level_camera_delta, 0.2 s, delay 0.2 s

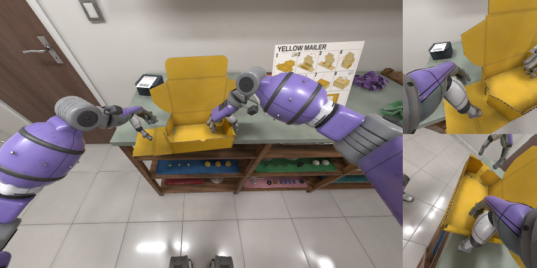R 95 411 369, 28 96 5, -95 27 14, 76, tips 15 1 125, 21 93 126, 4 93 125, -13 93 122. L -191 383 350, 47 88 0, 3 -2 -100, 75, tips 15 -2 125, 21 -92 125, 4 -91 125, -13 -92 122. Base. Head 0 50. Camera 1316, 0 77 64, 100 0 0

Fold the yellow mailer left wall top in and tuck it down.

R497506492490506497509t501495500i500504500m500505500r500504500 L507514500502501515490t500497500i500503500m500503500r500502500
